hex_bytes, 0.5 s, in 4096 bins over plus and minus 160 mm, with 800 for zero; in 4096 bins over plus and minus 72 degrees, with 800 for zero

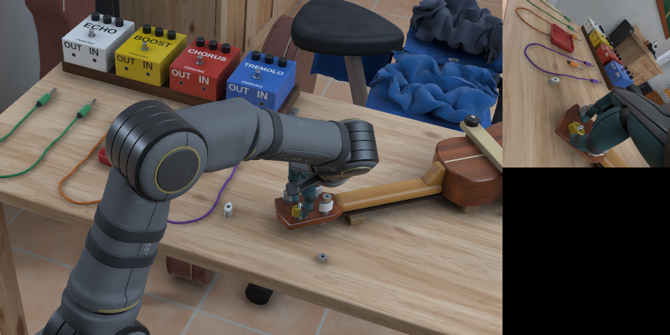R 119 807 916, 0 100 0, -33 0 95, 13, tips 13 21 104, 13 58 105, 6 36 62. Base. Camera 878, 3 63 78, 100 -5 0

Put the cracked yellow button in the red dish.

7F880180F8018007F9E4F7FD82E8008007CE800800800800800800800
